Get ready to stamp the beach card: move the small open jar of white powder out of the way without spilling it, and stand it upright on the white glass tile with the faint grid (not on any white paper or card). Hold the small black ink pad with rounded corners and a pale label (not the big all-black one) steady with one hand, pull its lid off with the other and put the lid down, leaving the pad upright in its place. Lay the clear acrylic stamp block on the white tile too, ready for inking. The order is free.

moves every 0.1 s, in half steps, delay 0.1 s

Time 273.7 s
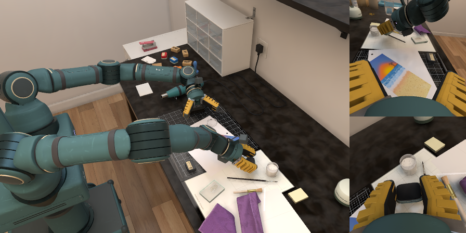C541 R552701413581558489485502401038e476616365 L513688467523533409403501476087e417660514

R507526493
R502510500
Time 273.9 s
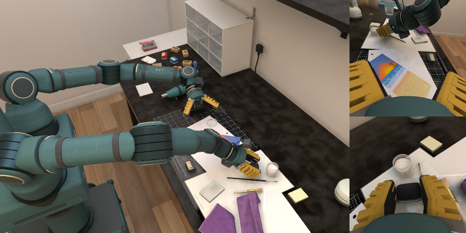C541 R554705411580558485482500402038e477621367 L513688467523533409403500476087e418660513

hold
hold
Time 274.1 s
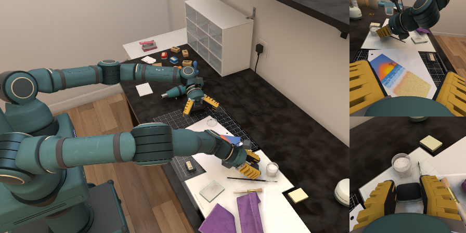C541 R554706411581557485482500402038e477622368 L513688467523533409403500476087e418660513

hold
R498510500
R498520500
